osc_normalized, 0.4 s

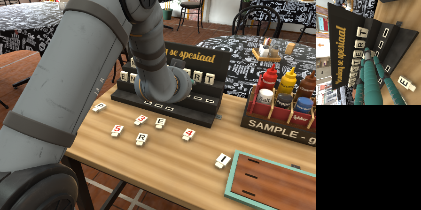R 801 -54 117, 88 3 -48, -23 -85 -47, 35. Base. Camera 153 -252 511, 74 35 -58, 43 -90 1

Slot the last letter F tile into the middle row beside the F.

[-0.003, 0.000, -0.017, 0.000, 0.000, 0.000, 0.58, 0.000, 0.000, 0.000]
